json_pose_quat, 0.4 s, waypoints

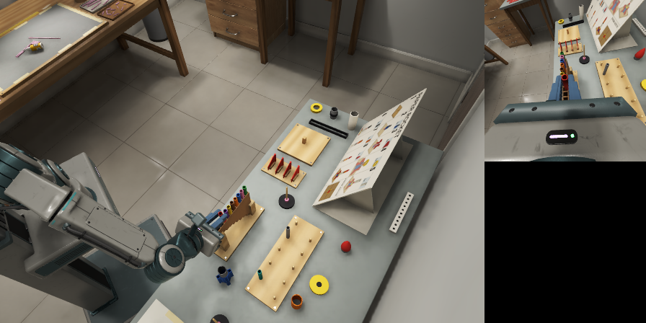R 430 -390 985, 76 37 -54, 35 -93 -14, 11. Base. Camera 336 -794 1785, 25 52 -81, 82 -56 -11
{"arm": {"position": [0.430, -0.390, 0.985], "rotation": [0.147, -0.868, -0.123, -0.458], "gripper": 0.011}, "base": [0.000, 0.000, 0.000]}

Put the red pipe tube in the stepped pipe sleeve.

{"arm": {"position": [0.430, -0.385, 0.981], "gripper": 0.007}}
